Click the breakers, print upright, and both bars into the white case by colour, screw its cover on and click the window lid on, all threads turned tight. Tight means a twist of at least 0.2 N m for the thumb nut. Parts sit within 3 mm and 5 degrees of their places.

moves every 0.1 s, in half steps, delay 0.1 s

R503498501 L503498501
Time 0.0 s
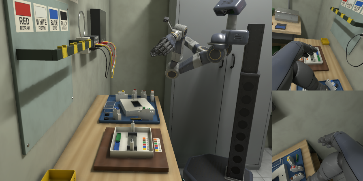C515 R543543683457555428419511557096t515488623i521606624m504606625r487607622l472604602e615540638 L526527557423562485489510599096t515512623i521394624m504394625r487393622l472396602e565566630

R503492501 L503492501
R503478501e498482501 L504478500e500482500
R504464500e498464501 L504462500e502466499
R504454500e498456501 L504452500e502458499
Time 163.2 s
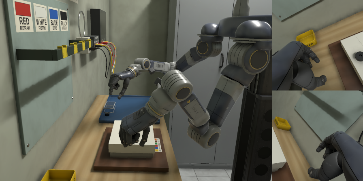C515 R477575510464585460442447439028t515517625i515576625m506544574r490540566l479539559e560562601 L500586414501598522599497512022t515479624i515428625m506456574r490460566l479461560e564589440

R466538602514490518500 L498500536491470495500
R466538598527490501500 L499500533491470495500
R466536593539490483500 L501498532491470495500
R467538584543488468500e436420513 L500498530491470495500
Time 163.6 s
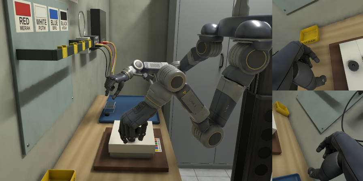C515 R469584533462588470449453427028t515517625i515576625m506544574r490540566l478539560e568561606 L500587422500599516594494534022t515479624i515428625m506456574r490460566l479461560e569591445

R469542574541490458500e420416496 L497500529492470497500
R473552558534492459500e420436476 L500500530492470497500
R478564540527492462500e427464457 L500500530492470497500
R491560524517494475500e451490462 L499498533492470497500
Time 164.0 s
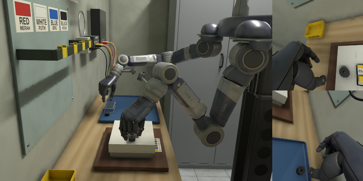C515 R464596549492600495448491415028t515517625i515576625m506544574r490540566l478539560e553546605 L499586429500600509583495556022t515479624i515428625m506456574r490460566l479461560e571592448

R498546510507498491500e480506478 L500498535492470497500
R502524504e493508490 L501498537493470499500
Re496504495 L501498539491470500500
R502500499 L500500535493476499500
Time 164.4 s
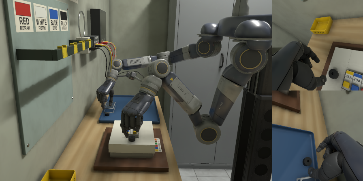C515 R463604552500600499449500414028t515517625i515576625m506544574r490540566l478539560e546545600 L499586437500600503567498574022t515479624i515428625m506456574r490460566l479461560e571591452

R501500497502500499500 L499500527496482500500
L499500513
L502500504500498500500
hold
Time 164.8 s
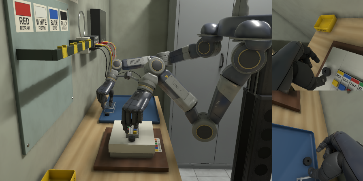C515 R463605552501600500449500414028t515517625i515576625m506544574r490540566l478539560e546545600 L498586442500600500558500581022t515479624i515428625m506456574r490460566l479461560e569590455

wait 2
R502498499
L503498497
R500498496
L503500497
hold
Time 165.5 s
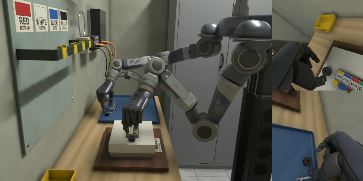C515 R463604552500600500449500414028t515517625i515576625m506544574r490540566l478539560e546545600 L499586441500600500559500581022t515479624i515428625m506456574r490460566l479461560e569590455

R504498498
hold
R502506499t500506500i500495500
R502524499
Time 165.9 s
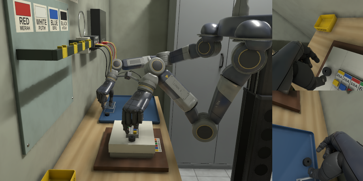C515 R463605552500600500449500414028t515517625i515576625m506543574r490540566l478539560e546545600 L499586441500600500559500581022t515479624i515428625m506456574r490460566l479461560e569590454

R502536499i500495500
R502538499t500505500i500495500
R504532498t500504500
R504520498t500505500i500495500
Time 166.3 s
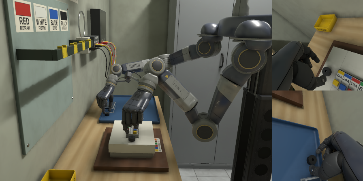C515 R463612552501600500449500414017t515524625i515569625m506543574r490540566l478539560e546549598 L499586441500600500559500581022t515479624i515428625m506456574r490460566l479461560e569590454

R502510499t500505500i500495500
Rt499505500i500495500
Rt499505500i500495500
Rt500504499i501495499
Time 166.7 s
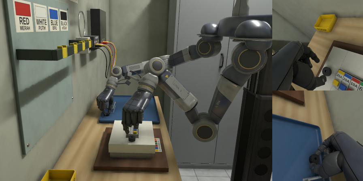C515 R463615552500600500449500414011t515529625i515565626m506543574r490540566l478539560e546551597 L499586441500600500559500581022t515479624i515428625m506456574r490460566l479461560e569590454

R502500499t502510497i502490497m500500497r500500497l501501498
Rt502516495i502485495
R504498498t502516495i502486495m500500497r500500497l501501497
R504496498t501517495i502484495m500500497r500500497l501500497
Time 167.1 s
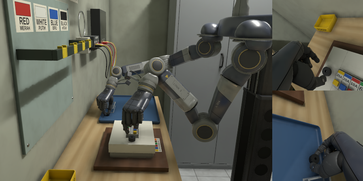C515 R463615552500600500449500414009t515530624i515564625m507544572r490540564l479540558e546551597 L499586441500600500559500581022t515479624i515428625m506456574r490460566l479461560e569590454

R503482497m500500497r500500497
R504458494m500500497r500500497l500500498e498476512
R512440482500494511500e510476522
R528438459501480528500m500500497r500501497l500500498e531492532
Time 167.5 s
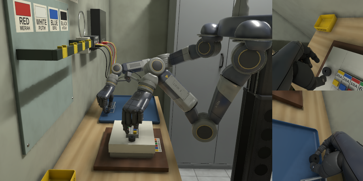C515 R463609551499600500449500414009t515530624i515564625m507544568r490540560l479540555e546548598 L499587441500600500559500581022t515479624i515428625m506456574r490460566l479461560e569590454

R543448442500466541500e542510532
R546468436501460548500m500500497r500501497l500501498
R546480434504460549500
R543484433505458548500m500501498r500501498l500501498
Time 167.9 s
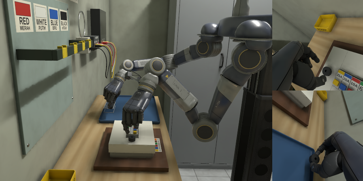C515 R470599538468595497475489404009t515530624i515564625m507544565r490541558l478540552e555550605 L499586441500600500559500581022t515479624i515428625m506456574r490460566l479461560e569590454

R544482431509452540500e514520498
R546480425514448527500e483496492
R546478421517444514500t502516495m500500499r500502499l500501500e457478482
R547478417521440508500e439468470
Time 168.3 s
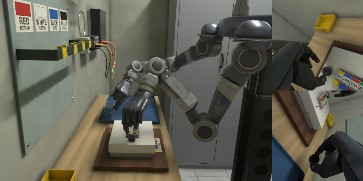C515 R479595522447584488515495401009t515530624i515564625m507545564r490542556l478541551e558554605 L499586441500600500559500581022t515479624i515428625m506456574r490460566l479461560e569590454

R545478417523442499500e423456457
R541478423526446484500
R534476428527452473500
R531476430528456464500
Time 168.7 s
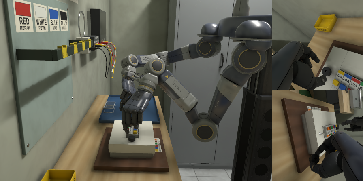C515 R489590504458589483556510418009t516530624i515564625m507545563r490543556l478542551e542544596 L499586441500600500559500581022t515479624i515428625m506456574r490460566l479461560e569590454

R533480429528458459500
R535484424528460459500e436462353
R533492431524466465500e456470358
R527508451516476476500
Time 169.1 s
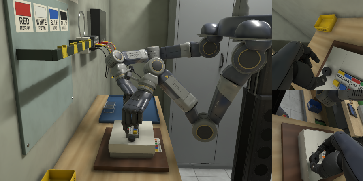C515 R496587489491599494581504441009t516530624i515564625m507545563r490543556l478542551e524535568 L499586441500600500559500581022t515479624i515428625m506456574r490460566l479461560e569590454

R517516473508488488500
R508510492505496496500
hold
hold
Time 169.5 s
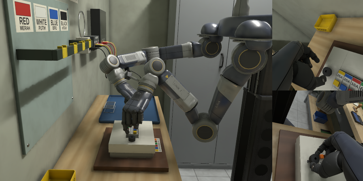C515 R499589483500600500586500449009t516530624i515564625m507545563r490543556l478542551e522534553 L499587441500600500559500581022t515479624i515428625m506456574r490460566l479461560e569590454

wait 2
R503500501
hold
R501500502
R501500502
hold
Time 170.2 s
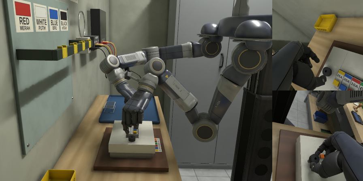C515 R499589484500600500586500448009t516530624i515564625m507545563r490543556l478542551e522534553 L499587441500600500559500581022t515479624i515428625m506456574r490460566l479461560e569590454

hold
R504506498 L502508499
R503512497 L502518499
R502512499 L503524501
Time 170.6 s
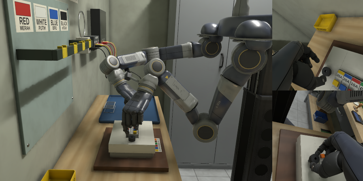C515 R499591484500600500586500448009t516530624i515564625m507545563r490543556l478542551e522534553 L499588441500600500559500581022t515479624i515428625m506456574r490460566l479461560e570591454

R502508499 L503524501
R503506501 L503522501
R503506501 L503520501
R503506501 L503514501
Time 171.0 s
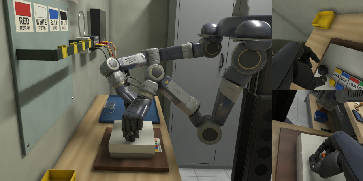C515 R499593483500600500586500448009t516530624i515564625m507545563r490543556l478542551e522535552 L499593441500600500559500581022t515479624i515428625m506456574r490460566l479461560e573592453

R503504501 L500508500
R503504501
L503502501
R502500499
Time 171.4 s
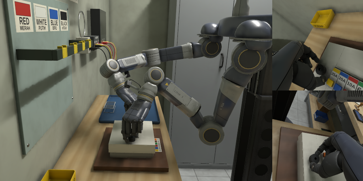C515 R499594483500600500586500448009t516530624i515564625m507545563r490543556l478542551e522536552 L499595441500600500559500581022t515479624i515428625m506456574r490460566l479461560e575593453

hold
hold
Rt500516495
L502498499
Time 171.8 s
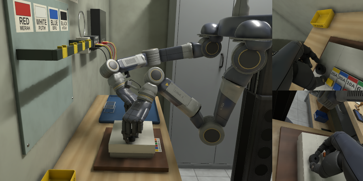C515 R499594483500600500586500448009t516530624i515564625m507545563r490543556l478542551e522536552 L499595441500600500559500581022t515479624i515428625m506456574r490460566l479461560e575593453

hold
L503496501
hold
hold
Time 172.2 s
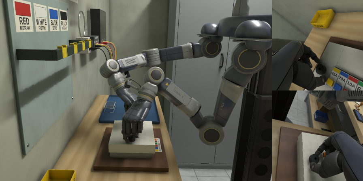C515 R499594483500600500586500448009t516530624i515564625m507545563r490543556l478542551e522536552 L499595441500600500559500581022t515479624i515428625m506456574r490460566l479461560e575593453

hold
R503502501500504500500t500513496i502487496 L502500499500504500500t501494500i500505500
R503504501500510500500t500510497i502489497 L502500499500510500500
R503504501500518500500t500509498i502490498 L503498501500518500500t500494500i500505500
R502504499500532500500t500508498i501491498e506508534 L503498501500532500500t500498500i500505500
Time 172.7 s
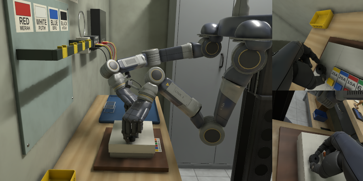C515 R499595483500600500584500445010t515530624i515564625m507545563r490543556l478542551e522537553 L499595441500600500562500579016t515475625i515431625m506456574r490460566l479461560e576593452

R503502501500566500500i501492498r499500500e511508571 L502500499500564500500i500501500
R501502502501596502500t500507498i500494498m500500501r499499501 L502500499500594500500t500495499i500504499m500500499r500499499l500500499
R501500502501604502500t500506499i501495499m500500502r500499502l501499501e527504597 L502498499501604502500t500491498i501507498m500500497r500500497l500500497
R500500500498602501500m500500503r500499503l501499502e518466577 L502498499501602502500t500489497i501509497l501500497
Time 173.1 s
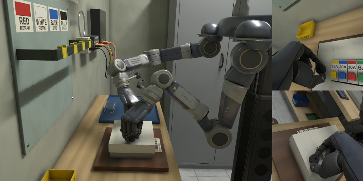C515 R499595484500600501549501413010t515529624i515564625m507545563r490543556l478542551e525539568 L499595441501600500591499542012t516473625i516434625m506456574r490460565l478461559e581595449

R499500498498586501500t501508498i501493498e508428553 L500498500501586502500t500489497i501511497m500500497r500500497
R502500499497566499500r500500501e497406519 L500498500501568502500m500500497r500500497l501499498
R502500499498556501500t502506499i500495499e492384491 L500498500500558500500m500500497l501499498e468494496
R502502499500556500500t502508499i500495499e492362456 L502498499500554500500m500500497r500500497l500500498
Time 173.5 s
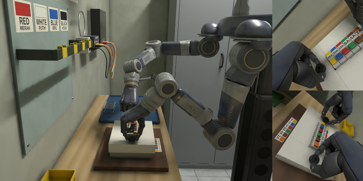C515 R499595484500600501487501401011t514529625i516563625m507545566r490542559l478541553e527525579 L499595441500600500598500478010t516471624i515436625m506456570r490460562l479460556e580593446

R502500499500550500500t503511498i501491498 L502496499500548500500m500500497r500499497l500500498
R500500500500542500500t503509498i501492498m500500499r500501498l500500499 L501498497502542499500
R503500501500540500500t502507498i501494498 L502498499500538500500t498493498i501508498m500500497r500499498l500499498
R503500501500538500500t501505499i500496499r500500499 L502498499500538500500m500500497r500499498l500499498
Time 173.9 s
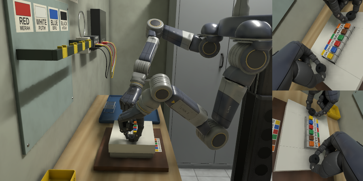C515 R499595484500600501452501412010t515529625i515564625m507545566r490542558l478541553e527499569 L499595441500600500583500444010t517470624i515436625m506456567r490459558l479460553e573592445

R502500499500538500500m500500501r500499502l501500501 L502498499500538500500t498492498i502509498
R502500499500540500500t501507498i501492498m499499502l501500502 L503498501500536500500t498490498i502511497m500499498r500499499l500499499
R502500499498544501500t501508498m499500501r500500501l500500501 L503498501500540500500r500499499l500499499
R502500499498548501500t501507498e490524487 L500498500500546500500t498494498i501507498
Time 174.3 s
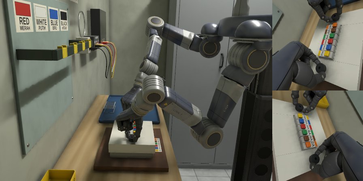C515 R499595484500600501429501430010t515529625i515565625m507544566r490542559l479541553e526499567 L499595441500600500563500423010t516470624i515435625m506456563r490459557l478459552e567590442

R502500499500550500500t502509498i501491498m500501499r500500499l500500499 L500498500500548500500t498496498e474484455
R502500499500550500500t502510497i501490497m500500498r500500498 L501498502500550500500t498496499i501505499m500500502r499500501l501501501e486484423
R502500499500552500500t502511497m500500498r500501498l500501498 L502498499500552500500t499494499i501506499e487476410
R502500499500560500500t502510498 L502498499500560500500t499493498i501507498e483464405
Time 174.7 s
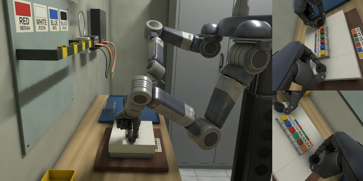C515 R499595484500600500408500461010t515529624i515564625m506545565r490542558l478541553e524503562 L498595441500600500531500405011t516471624i516436625m506455563r490458556l478458551e562587433

R502500499500568500500t502512497i501490497m500501499 L503498501500568500500t499492498i501509497m500500499r500499500e474450405
R503500501500576500500t502513497r499500499 L503498501500576500500t498491498i501511497e465436408
R503498501502590499500e494528422 L503498501500588500500t499491498r500499499l500499499e451412412
R502500499502602499500t503512497 L503498501500600500500e437388425
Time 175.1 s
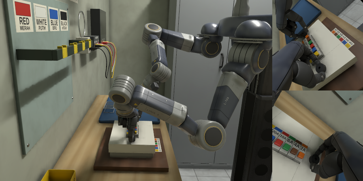C515 R499595484500600500401500511011t515529625i515563625m506545563r490543557l478542551e522507551 L499595441500600500479500402010t516470624i515435625m506455564r490458557l478459552e557577412

R502500499500608500500 L503500501502608499500i502511497e427372447
R503498501500600500500 L502500499501598497500e431378476
R503498501502560499500 L502498499499558498500e457426497
hold
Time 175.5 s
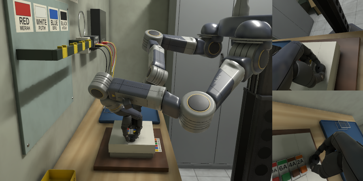C515 R499595484500600500437500578010t515529625i515564625m506545563r489543556l478542551e522515535 L499595441500600500417500444010t514470624i515435625m507455563r490457556l478458551e543552401

Rt502511497i501491498m500500499
hold
Rt502507498i501494498 Lt501494499i501509498
R502500499498496501500t500502500i500498500m500500501 L503498501498496501500t500498500i500503500e497494499
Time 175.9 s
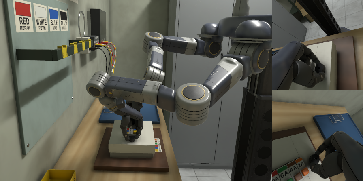C515 R500595484501600501444500583010t515529624i515564625m506545562r489543556l478542551e523516533 L499595441501600500413501451009t514469624i515435625m506455563r490457556l478458551e541549400

R502500499498490501500t500499500i500501500m500500501 L503500501498490501500t500501500i500499500e502488490
R502500499500480500500t500497500i500502500 L503500501498480501500t500502500i500498500e506488484
R500500500500464500500t500496500i500502499 L501500502500464500500t501504500i501497500e517490475
R501500502498432501500t500496500i500502499 L501500502500430500500e542506460
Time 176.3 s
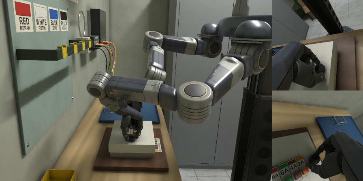C515 R499595484500600500437500578013t515528625i515566626m506545563r489543556l478542551e522515534 L499595441500600500417500444012t513471624i515433626m507455563r490457556l478458551e542547398

R501498502498404501500e496466565 L503500503498402501500
R503498503500392500500i500501500m500499503r500499502l500500501e499462583 L504500505501392502500i500499499
R504498505500390500500m500499506r500499504l501498505e505466592 L502498504501390502500t500501500i499500500m500500501r500500501l500500501
R503500503500388500500m500498507l501499503e510470594 L502496504500388500500i499500500m500501503r500501502l500501502e594554476
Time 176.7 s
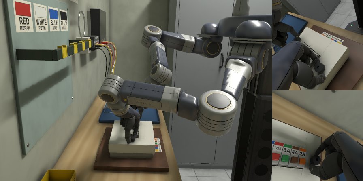C515 R499595483500600500403500523017t515524624i515568625m506545564r489542556l478542551e522508547 L499596441500600500469500405016t514474624i516431626m506455563r490457556l478458551e557552388

R503500501498392501500i500501501m500499506r500499506l501498505e516474587 L502498504500392500500
R502498504497408499500m500500505l501499504 L501498502500406500500m500501503r500500502
R502498504499422498500m500500502r500499504e516470537 L501498502500422500500t501501500m500500505r500500503l500500502
R501500502499430498500m500500502 L501498502501430502500m500500505r500500504l501502503
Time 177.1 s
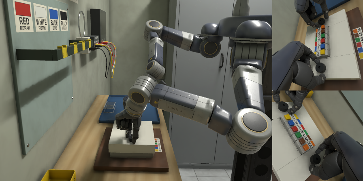C515 R500595484500600501416501446017t515524624i515570626m506543572r490541563l478539557e525502565 L499595441500600500546499411016t514475624i515430626m506456566r490458558l478459553e575562384

R498498501498446501500m500500502r500500502l500500501e511460491 L503498501501444502500m500500505l501502504
R497496499498462501500 L503498501500460500500m500501503l500500503
R500498500498466501500e499512513 L503500503500468500500m500500502r500500502l500500502
R500500500498468501500 L502500504500468500500m500500502r500500502l500500502
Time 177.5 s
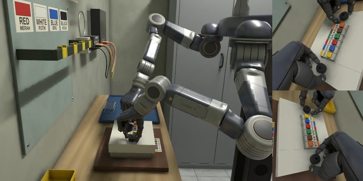C515 R499595484501600501445501416017t515524624i515570626m506543574r490541566l478539559e527494564 L499595441500600500579500439017t515476624i515430626m507457572r490458562l478461557e582566385

R503500503500468500500e493586560 L502498504500468500500l501501502
R503498503500466500500e498600560 L503498503499468498500r500501501l501500501
R503498501500460500500e501604543 L503500501499462498500r500501501l501500501
R502498499500446500500e506622528 L503500501500448500500e489518520
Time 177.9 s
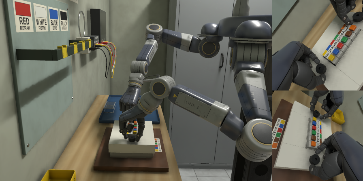C515 R499595484500600500468500405017t515524624i515569626m506543574r490541566l478539559e527510576 L499595441500600500592500460017t515476624i515430626m507457574r490458564l479461559e583569388

R502498499498434501500e507634506 L502498499500434500500r500501501
R503500501499424503500i500501500e505612476 L503498501500426500500
R503502503501410502500 L501502502500414500500
R506502499502404499500 L500500500498406501500
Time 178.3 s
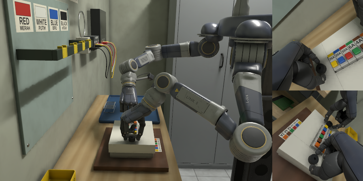C515 R499595484500600500514500401016t515524624i515568625m506543574r490541566l478539559e528535577 L499595441500600501600500507017t515476624i515430626m507457574r490460565l479461560e579574393

R504500498500430500500 L503500501498430501500
R502498499501462502500 L503498501499462498500e465500520
R503498501501478502500 L503498501499478498500
R503498501501482502500 L503498501500482500500
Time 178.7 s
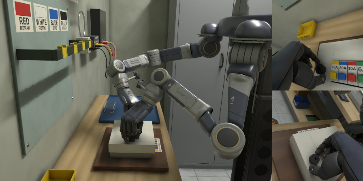C515 R499595483500600499562499421017t515524624i515569626m506543574r490541566l478539559e524539564 L499595441500600501583500555017t515476624i515430626m507457574r490460566l479461560e569578403

R503498501500482500500 L503500503500482500500
R501498502500480500500e493490475 L503500501499482498500
R501500502501480502500 L501500502499482498500
R503500501501482502500 L501498502498482501500
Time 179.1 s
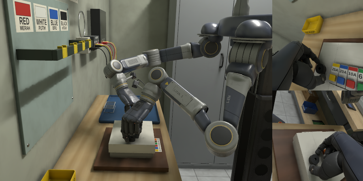C515 R499595483500600499573499431017t515524624i515569626m506543574r490541566l478539559e523537559 L499595441500600500575500567017t515476624i515430626m507457574r490460566l479461560e566578405

R503498501500482500500 L503498501498482501500e481494506
R503498501500482500500 L502498504501482502500e472476490
R503498501500482500500 L498496510503484501500e444424452
R501498502500484500500 L502500499500484500500e440398437
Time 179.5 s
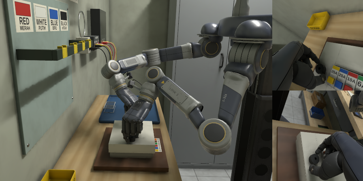C515 R499595483500600499582500443017t515524624i515569626m506543574r490541566l478539559e522537555 L499595441499600500564500577017t515476624i515430626m507457574r490460566l479461560e561576406

L505500491499490498500
Le492480491
hold
hold
